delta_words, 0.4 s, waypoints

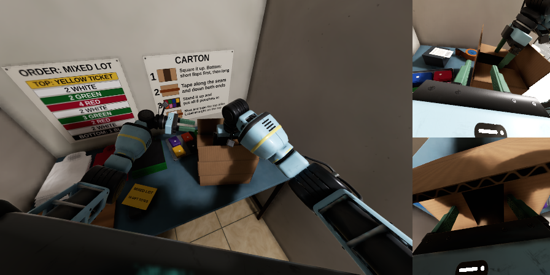R 99 450 459, 0 98 20, -100 1 -6, 110. L -67 396 535, 98 21 6, 6 -1 -100, 44. Base. Head 9 41. Camera 649, 0 66 75, 100 0 0

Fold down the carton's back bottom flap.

R right 1 down 3 tipaway 0 close 1 L right 49 up 4 away 13 ccw 1 B500500500 E501500
